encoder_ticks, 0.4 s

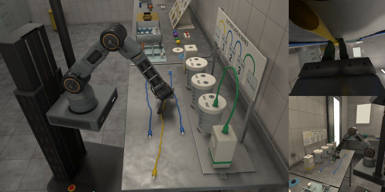R joints -4 38 110 65 58 39, 473 173 24, -8 76 -64, -99 -10 0, 15. Torso joints 442. Base. Camera 641 -838 795, -22 76 -61, 97 24 -5
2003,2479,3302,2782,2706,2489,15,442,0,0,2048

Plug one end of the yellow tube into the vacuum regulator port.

1947,2367,3344,2733,2638,2546,0,442,0,0,2048
